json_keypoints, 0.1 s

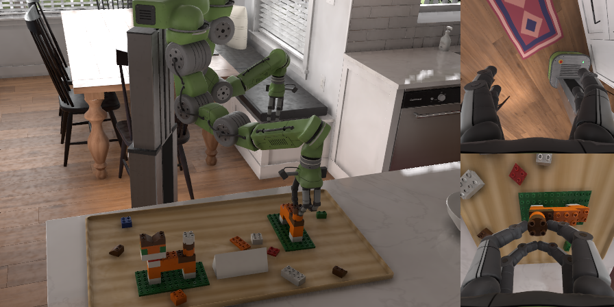R 507 -435 127, -1 1 -100, -42 91 1, 24, tips 19 -19 145, 18 21 146, -18 5 140, -18 -5 140. L 316 397 72, 0 0 -100, 0 -100 0, 126, tips 18 74 147, 18 -74 147, -18 -74 147, -18 74 147. Base. Camera 530 -1779 982, -17 87 -46, 98 20 3
{"right": {"points": [508.7, -436.1, 246.9, 516.7, -455.6, 126.7, 498.0, -415.3, 127.2], "thumb": [18.6, -19.5, 145.3], "index": [18.4, 21.0, 145.9], "middle": [-18.4, 4.9, 140.1], "ring": [-18.4, -4.7, 140.2]}, "left": {"points": [316.4, 397.0, 192.4, 316.2, 323.9, 72.4, 316.3, 470.0, 72.4], "thumb": [18.4, 74.0, 146.6], "index": [18.4, -74.1, 146.5], "middle": [-18.4, -74.1, 146.5], "ring": [-18.4, 74.1, 146.5]}, "base": [0.0, 0.0, 0.000]}

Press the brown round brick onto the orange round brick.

{"right": {"points": [508.6, -436.0, 247.0, 514.0, -449.5, 126.8, 500.6, -420.6, 127.2], "thumb": [18.6, -20.5, 145.3], "index": [18.4, 21.0, 146.9], "middle": [-18.4, 4.9, 141.1], "ring": [-18.4, -4.7, 141.2]}, "left": {"points": [316.5, 396.8, 192.4, 316.5, 323.7, 72.5, 316.5, 469.8, 72.3]}}
